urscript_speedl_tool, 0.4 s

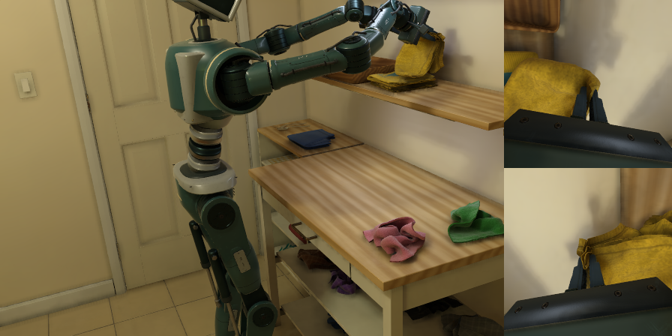R 568 222 1746, 77 45 45, -43 89 -17, 8. L 519 216 1863, 89 44 14, 42 -89 14, 7. Base. Camera 1524, -3 33 94, 100 9 0

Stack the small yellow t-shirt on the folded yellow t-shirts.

speedl(in_tool([-0.006, 0.021, -0.031, 0.01, 0.00, 0.00]), a=5) # right
rq_move(244) # right
speedl(in_tool([-0.006, -0.021, -0.033, -0.02, 0.00, 0.00]), a=5) # left
rq_move(242) # left
set_base([0.000, 0.000, 0.000])
